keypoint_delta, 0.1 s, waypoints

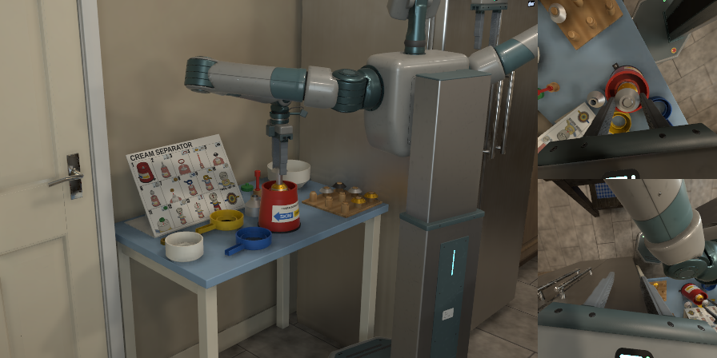R 744 265 2258, 0 100 0, -86 0 -51, 60. L 39 681 2156, 0 100 -1, 35 -1 -94, 57. Base. Camera 883, 0 32 95, 100 0 0

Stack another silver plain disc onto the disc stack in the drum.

R501500500499501500499501500 L500532500499500504502500496 B500500500
